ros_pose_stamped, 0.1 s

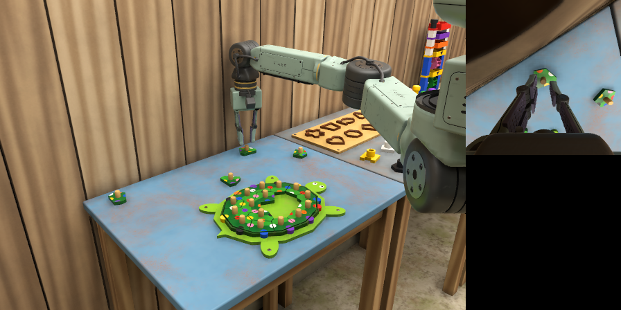R 876 -165 54, 0 0 -100, -51 -86 0, 23. Base. Camera 28 551 497, 72 -56 -41, -63 -78 -3
pose: {position: {x: 0.8756, y: -0.1655, z: 0.0541}, orientation: {x: -0.965, y: 0.263, z: 0.001, w: 0.000}}
gripper: {position: 0.0227}
base: {forward: 0.0000, left: 0.0000, turn_left: 0.000}

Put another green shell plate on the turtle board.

pose: {position: {x: 0.8755, y: -0.1656, z: 0.0532}, orientation: {x: -0.965, y: 0.264, z: -0.001, w: 0.000}}
base: {forward: -0.0002, left: -0.0001, turn_left: 0.000}
